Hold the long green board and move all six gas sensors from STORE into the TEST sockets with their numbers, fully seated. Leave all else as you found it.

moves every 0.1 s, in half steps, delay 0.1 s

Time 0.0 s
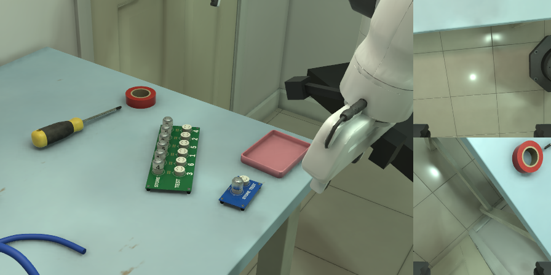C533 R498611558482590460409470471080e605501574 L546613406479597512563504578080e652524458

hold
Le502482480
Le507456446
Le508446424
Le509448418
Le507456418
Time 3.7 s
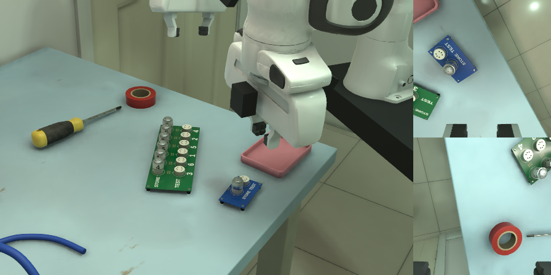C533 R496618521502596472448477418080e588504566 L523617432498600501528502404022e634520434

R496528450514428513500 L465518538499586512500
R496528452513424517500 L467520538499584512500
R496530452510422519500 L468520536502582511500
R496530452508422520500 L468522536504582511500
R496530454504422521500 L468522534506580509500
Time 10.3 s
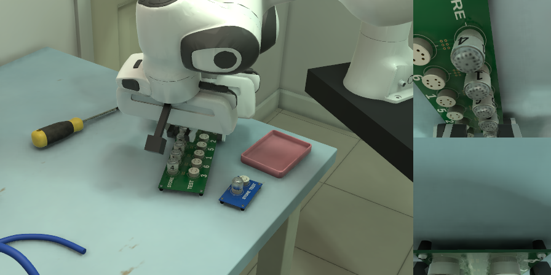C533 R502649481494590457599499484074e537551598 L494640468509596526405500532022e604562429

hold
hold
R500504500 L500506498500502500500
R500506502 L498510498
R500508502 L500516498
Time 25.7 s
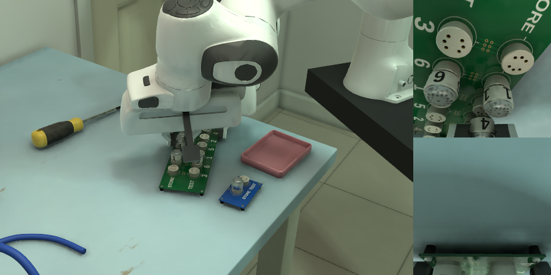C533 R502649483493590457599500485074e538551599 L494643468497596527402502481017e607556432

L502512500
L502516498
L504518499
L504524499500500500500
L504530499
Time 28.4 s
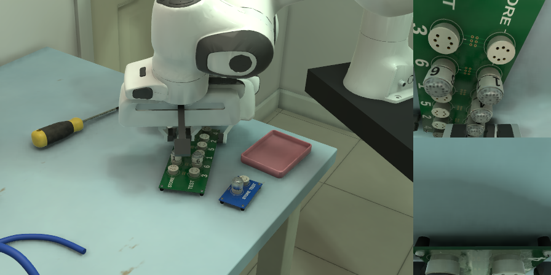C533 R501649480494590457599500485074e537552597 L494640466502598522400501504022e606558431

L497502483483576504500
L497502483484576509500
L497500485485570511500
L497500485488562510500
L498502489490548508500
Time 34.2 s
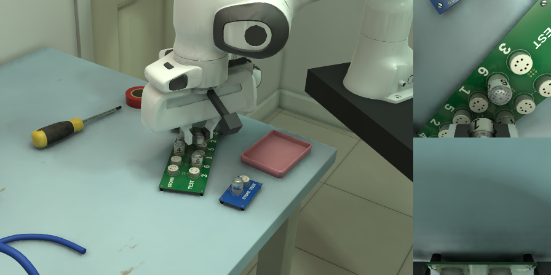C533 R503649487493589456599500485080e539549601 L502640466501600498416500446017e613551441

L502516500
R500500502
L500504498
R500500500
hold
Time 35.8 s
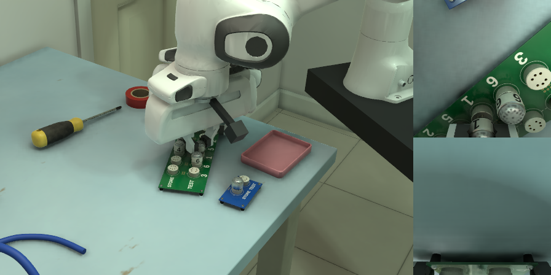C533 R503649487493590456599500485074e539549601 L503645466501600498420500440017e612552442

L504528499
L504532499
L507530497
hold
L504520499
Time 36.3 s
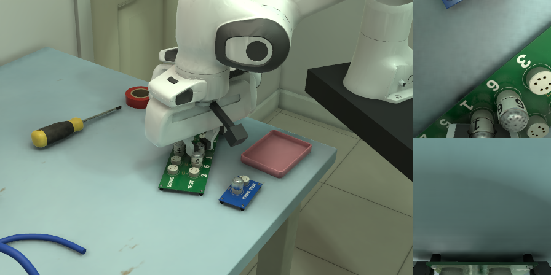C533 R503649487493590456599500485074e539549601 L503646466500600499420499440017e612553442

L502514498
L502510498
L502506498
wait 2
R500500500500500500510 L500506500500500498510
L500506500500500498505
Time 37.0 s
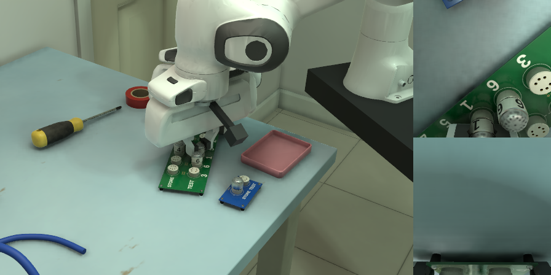C533 R503649487493590456599500485074e539549601 L503646466501600498420500440017e612553442

hold
hold
hold
L500500498
R500496500 L500494500
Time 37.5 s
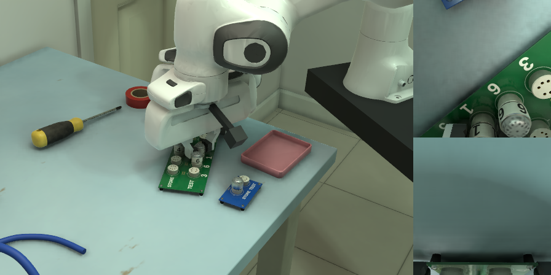C533 R503649487493590456599500485080e539549601 L503647466502600499420500440022e611554442

R500488500 L500488500
R500480500 L500482500500502502540
R500470500 L498474498503506503540
R494466501502514498460 L495476497511520506540
R488470499511536496460e515456477 L490486490520538510540
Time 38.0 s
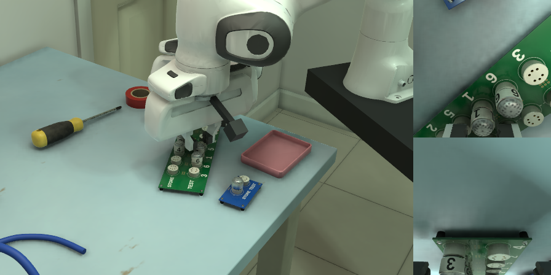C533 R502644487492590456599500483080e541547602 L502642466500600501418500443031e612551441

R482480498516554493460 L490496488528554512538
R476490499518568492500 L488500487536564512500
R478498499518562492460 L488498487539564508500e478502440
R484502499512542492473 L489498485540560504500e473520443
R491504502507522495500 L491498494533548501500
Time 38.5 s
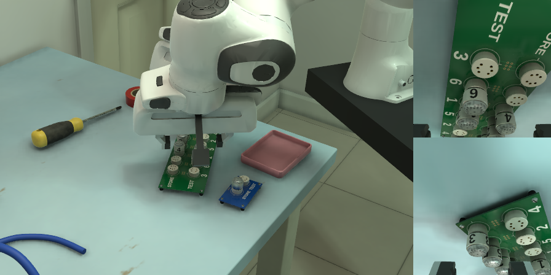C533 R497641487481596478574499433040e545534589 L499641463501594534400500501080e608548426

R496502501504508499500 L495502493521530498500
L498502498513514499500
R500500502 L498502500506504499500
L500502500
hold
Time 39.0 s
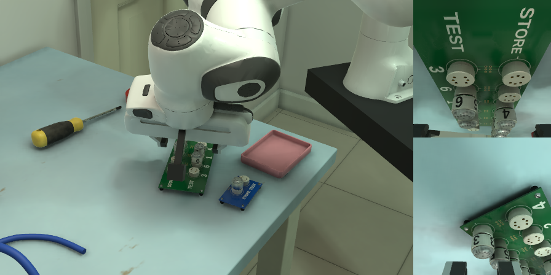C533 R496641487481596481572500430023e545533588 L498641461507590543401500516080e605552422

hold
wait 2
L500508500
L500518500
L500528500
L500530500
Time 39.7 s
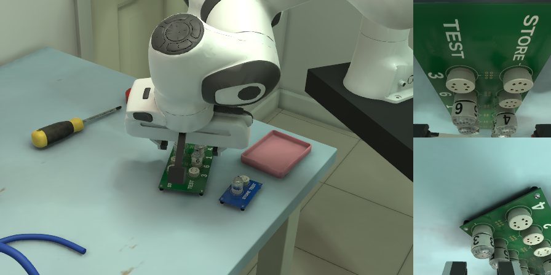C533 R496641487481596481572500430023e545533588 L498644461507590544401500516080e605554422

L500528500
L500522500
L500510500
hold
hold
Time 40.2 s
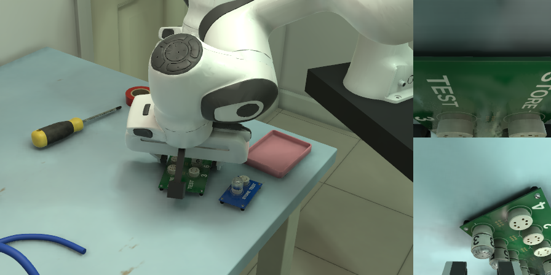C533 R496641487481596481572500430023e545533588 L498649461507590544401500516080e604557422

L500500500498500500482
hold
hold
hold
hold
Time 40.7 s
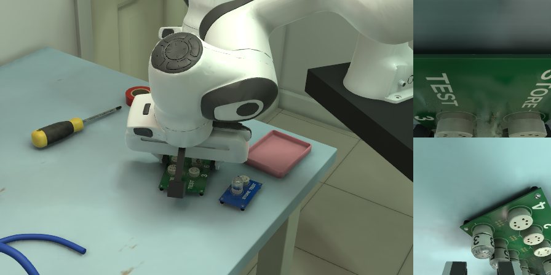C533 R496641487481596481572500430023e545533588 L498649461507590543401500516074e604557422

hold
R500506498 L500504500
R500510498 L500506500
R500516500 L502510500
R500518502 L502514500
R500516500 L504516501
R500510500 L504518501
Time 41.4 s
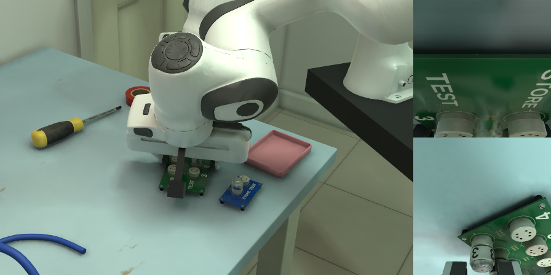C533 R497644487481596481572500431023e544535587 L498649461507590543401500516074e604557422

R500504500
hold
R500500500498500500477
hold
R498502500500500500500
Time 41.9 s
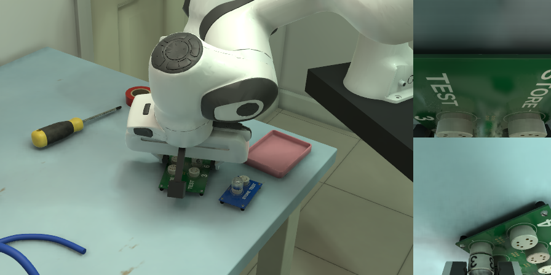C533 R497645487481596480572499430023e543535587 L498649461507590543401500516074e604557422

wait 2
R500500500
L504520501
R500498500 L506524501
R500496500 L506530501
R500490500 L508532502
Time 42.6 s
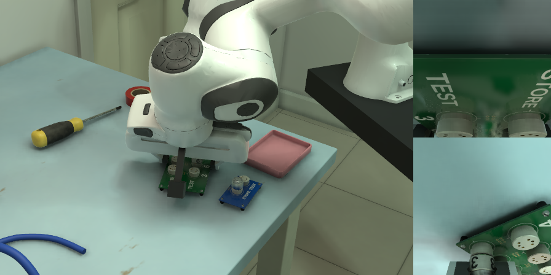C533 R497645487481596480572500430017e543536587 L498649461507590543401500516074e604557422

R500484500
R500478500
R500472500e510488510 L506528501
R500478500 L504518501
R498484500 L502508500
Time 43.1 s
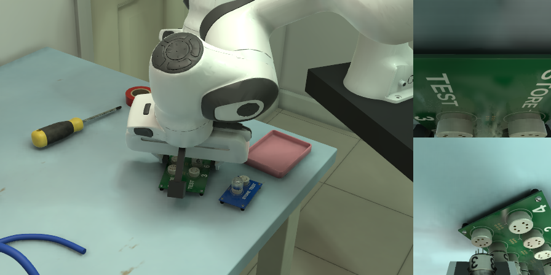C533 R497641487481596480572500430017e545533588 L499649461507590543401500516074e604557422

R500492500 L500506500
R500498500
hold
hold
L500506500500500500510
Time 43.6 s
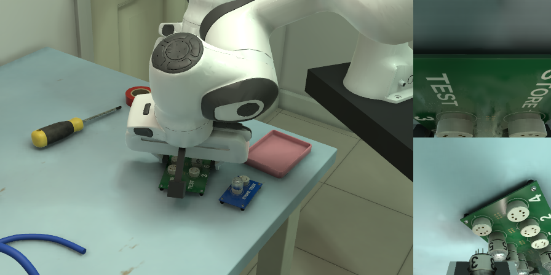C533 R497639487481596480572500430017e546532588 L499649461507590543401500516074e604557422

hold
hold
hold
R499500496 L500502498
R495500474 L498500481
R491500445 L494498460
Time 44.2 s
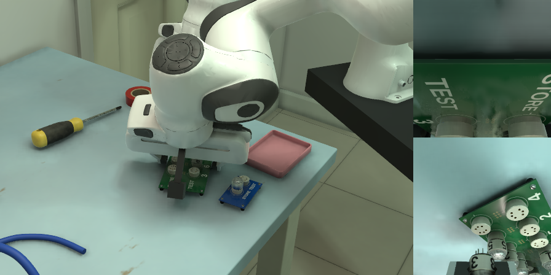C533 R496639484481596480572499431017e545533587 L498650460507590543401500516080e604557421

R488500414e471530447 L490498434
R485500397e467540434 L488498424
R486504405e473538435 L488500432
R489510428e481532447 L492500451500500500482
R493516464e488522469 L497500477
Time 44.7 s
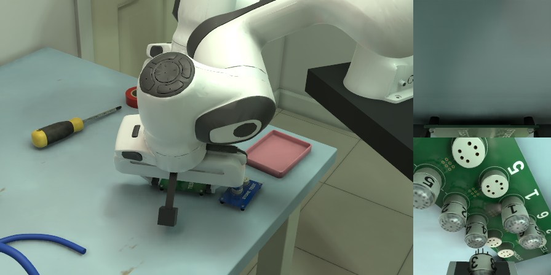C533 R493640463482596481572500430017e538541574 L496650444507590543401500516080e603557415

R499516487e494512489
R500510500
hold
L500500500
R498498500
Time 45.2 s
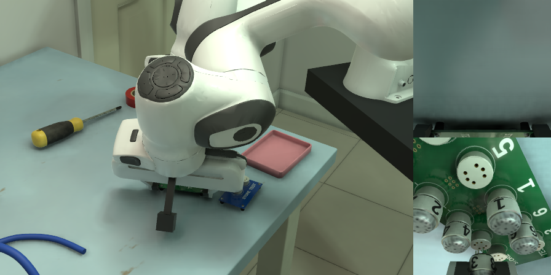C533 R493643460481596480572500431017e537545570 L495649442507590543401500516074e603557414

R498498500
hold
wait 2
R500504500
R502506500
R502508500
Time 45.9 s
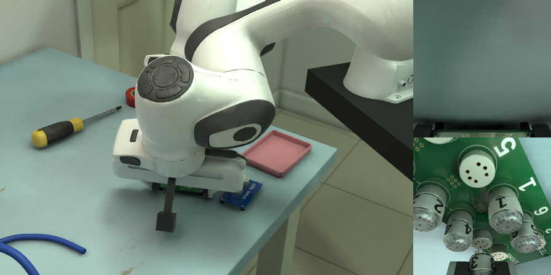C533 R492643460481596480572500430017e537545570 L495649442507590543401500516074e603557414

R500508502
R500508502
R500512502
R500514502
R500518502
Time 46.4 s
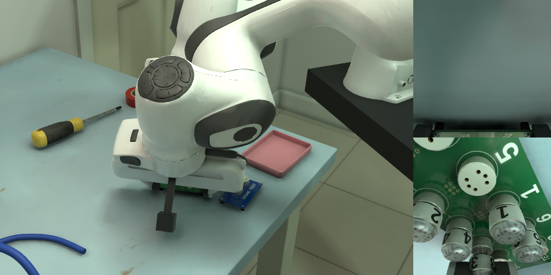C533 R492644460481596480572500431017e536545569 L495649442507590543401500516074e603557414

R502522502
R502526502
R502526502
R502520502
R502514502
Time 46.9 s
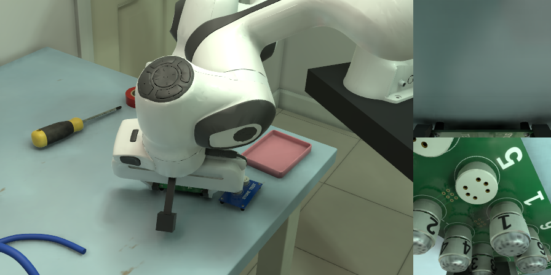C533 R492646460481596479572500430017e536546569 L495649442507590543401500516074e603557414

R502510502
R500506500
R500504500
R500502500
hold
hold
R500502500500500500510 L500500500500500500510
R500502500500500500505
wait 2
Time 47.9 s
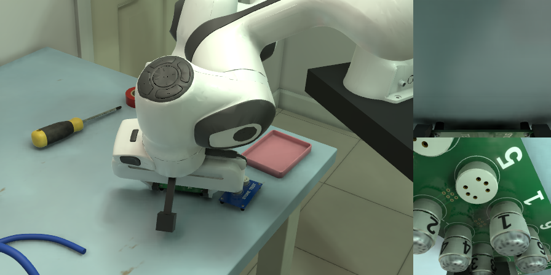C533 R492646460481596480572500430027e536546569 L495649442507590543401500516074e603557414

hold
hold
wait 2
R500494500
R500486500
R501478504500492500500 L501500506
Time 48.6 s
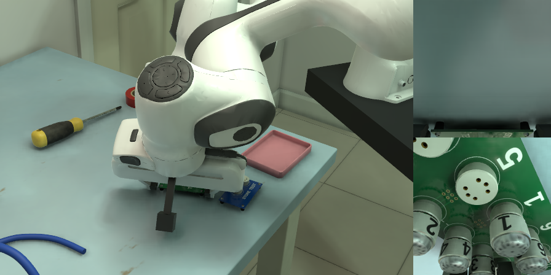C533 R492645460481596480572500430022e536545569 L495649442507590543401500516080e603557414

R502474509498478502500e500496527 L503500517
R501478516495458503500e496506546 L504500529
R505490526493434503500e489522561 L505500536
R504498528493430503500e489534563 L507500536
R504504521493446503500e490534549 L505500534
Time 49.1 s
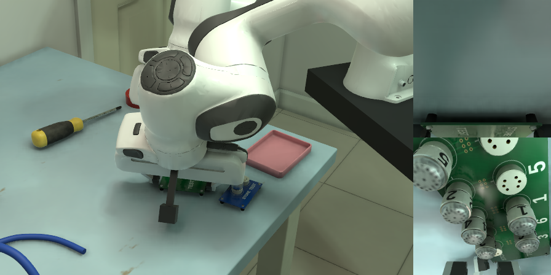C533 R493640464489595470593500464022e535548582 L496650448507590543401500516080e603557417

R504504511496468501500 L503498523500500500482
R503504505498488500500
hold
hold
hold
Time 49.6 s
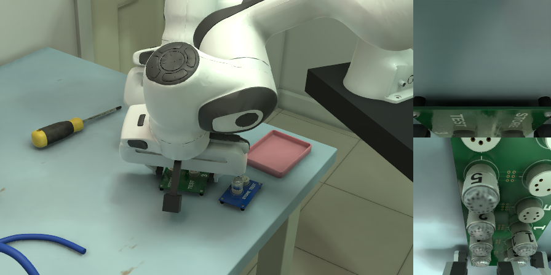C533 R494641466495594466599500484022e534551585 L497649453507590543401500516074e603557418

R500500500 L500500500
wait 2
R500506502 L500504500
R500512502 L502506500
R500516500 L502510500
R500516500 L504512501
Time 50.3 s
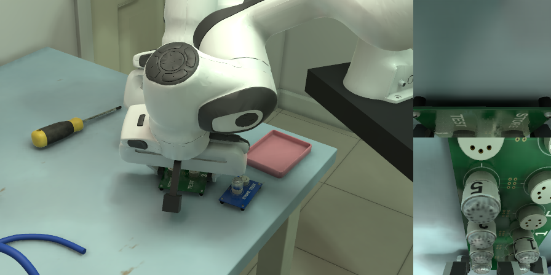C533 R494643467495594466599500484022e534552585 L497649453507590543401500516074e603557418

R500516500 L504516501
R500512500
L504518501
hold
R498500500500500500478
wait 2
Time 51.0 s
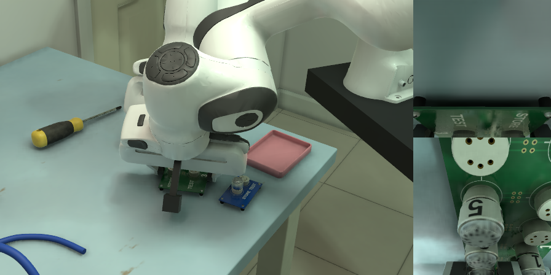C533 R494645467494594466599500484022e533553584 L497649453507590543401500516074e603557418

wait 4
L506524501
R500496500 L508528502
R500492500 L508530502
R500486500 L508532502
R500478498 L508530502
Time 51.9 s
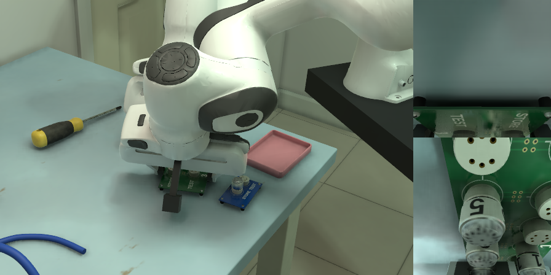C533 R494645467495594466599500484017e533553584 L497649453507590543401500516074e603557418

R500472500 L506528501
R500474500 L504518501
R500484500 L502508500
R498492500 L502506500
hold
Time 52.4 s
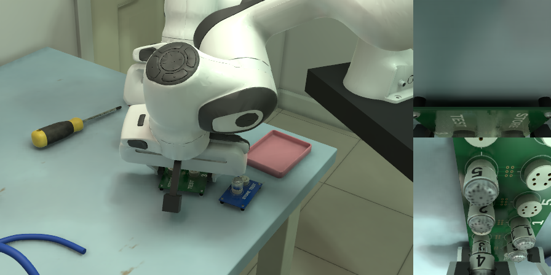C533 R494639466494594466599500484017e535550585 L497649453507590543401500516074e603557418

hold
hold
R503500505500510500500e502496502
R506500509500522500500e508484502
R509498516500536500500e515466495
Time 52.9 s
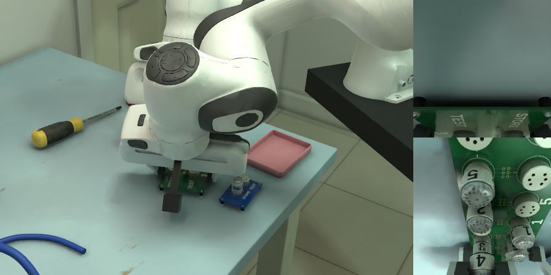C533 R494639467493594466598500478017e535549586 L497649453507590543401500516074e603556418

R514500521500550500500e524448483
R517500526502562500500e541424460
R518500530502570500500e550418449
R519500535502578500500e560420439
R520502539500582500500
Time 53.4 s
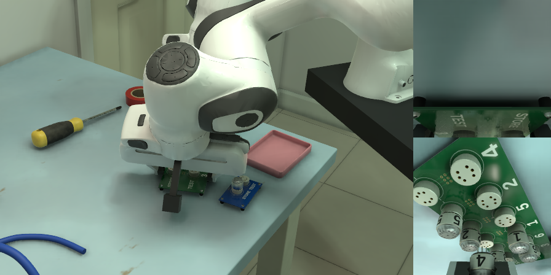C533 R498639474475594476570500428017e544533578 L497649453507590543401500516074e603557418

R521498535500580500500
R521500537502578498500
R520500531502570498500
R519500527502560500500
R512506519500544500500
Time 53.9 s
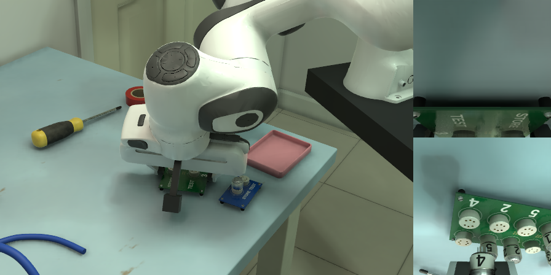C533 R504639485465594501498500400017e559518566 L497649453507590543401500516074e603556418

R508510510500526498500e498502498
R503516507502512498500e490508500
R502516502500504500500e488508497
R502510498
R500504500
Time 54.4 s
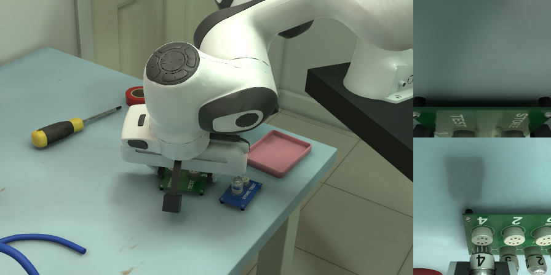C533 R506642486466594505485500401017e558520565 L497649453507590543401500516074e603556418

hold
hold
R500502500500502500500
R500504502500504498500
R500508502
R500508500500500500500
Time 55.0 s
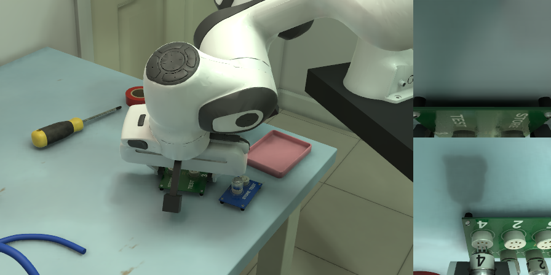C533 R505643486467594506483500401017e557520565 L497649453507590543401500516074e603556418

R500508500
R500512502
R500516502
R500520502
R500524502
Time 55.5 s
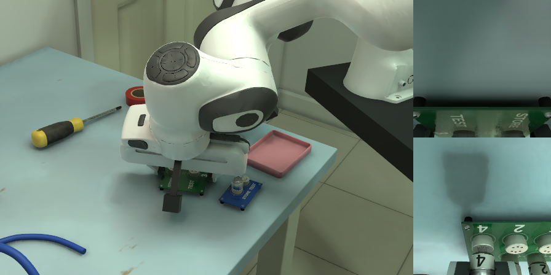C533 R505644486466594506483500401017e557521565 L497649453507590543401500516074e603557418

R501528504
hold
hold
R500514502
R500512502
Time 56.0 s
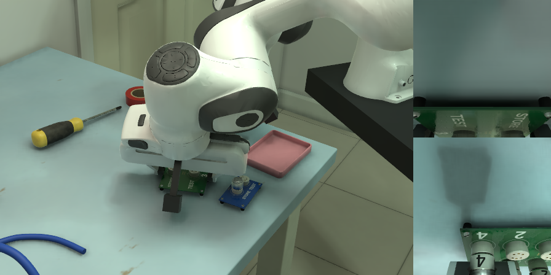C533 R505645486466594506483500401017e556521564 L497649453507590543401500516074e603557418

R500508502
R500506502
R500504500
hold
hold
R500504500500500500510
R500504500500500500506
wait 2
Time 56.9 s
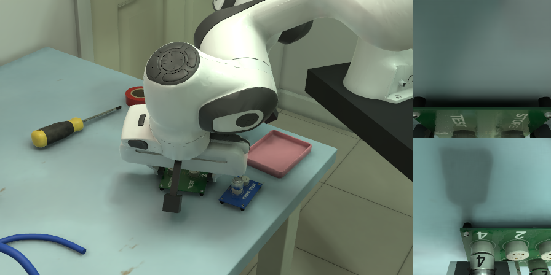C533 R505645486466594506483500402025e556521564 L497649453507590543401500516074e603556418

hold
hold
R500496500
R500488502
R497480497500494500500
R491474492500486498500
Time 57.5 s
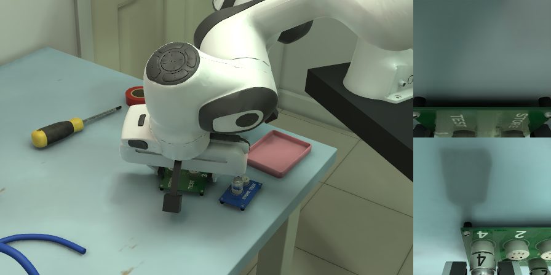C533 R505644486466594506484500401023e557520565 L497649453507590543401500516074e603556418

R482478480501468496500
R470488467499442494500e470524524
R464500458499426494500e451540530
R458502456501422494500e447550528
R468502460501434494500e455546521
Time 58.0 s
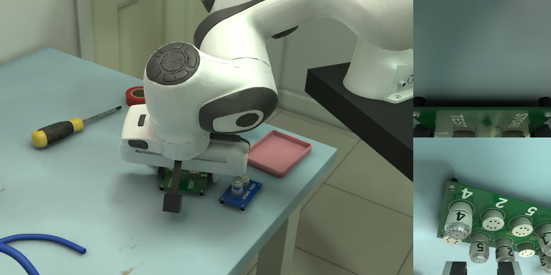C533 R499640480470595493525501403023e552524569 L497649453507590543401500516074e603556418

R476504477501456496500e470534516
R488504487498478500500
hold
R498502500500500500500
R500500500500500500500
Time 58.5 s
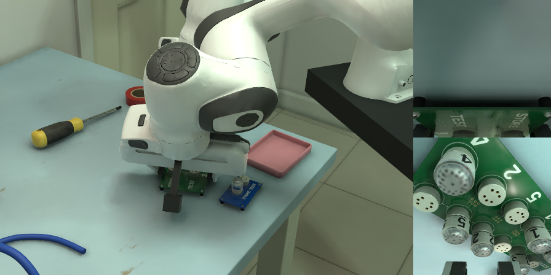C533 R494641473478596484558500419023e544533572 L497649453507590543401500516074e603556418

R500500500
R500502500
R500510500 L502508500
R500514500 L504510501
R500518500 L504514501
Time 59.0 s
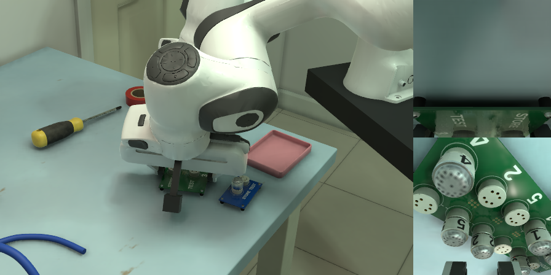C533 R494642473478596484559500419023e544533572 L497649453507590543401500516074e603556418

R500516500 L506518501
R500512500 L506520501
R500508500 L506522501
hold
hold
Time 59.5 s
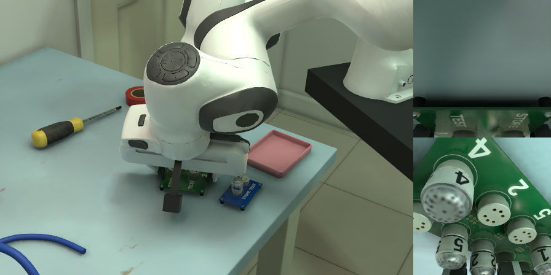C533 R494645473478596484558500419023e543535571 L497649453507590543401500516074e603556418

R500500500500500500477
hold
hold
R498500500
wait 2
L506524501
